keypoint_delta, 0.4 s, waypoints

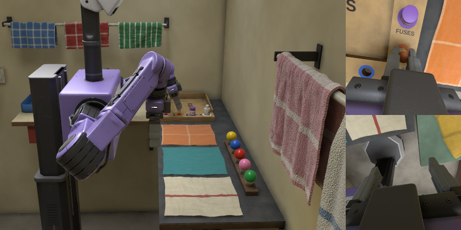R -49 464 1088, 0 100 0, 3 0 -100, 94. L 38 656 1944, 35 94 1, 4 0 -100, 18. Base. Camera 735, 0 34 94, 100 -1 0

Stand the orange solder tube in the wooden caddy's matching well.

R500500499 L500506500500500504500500496 B500500500
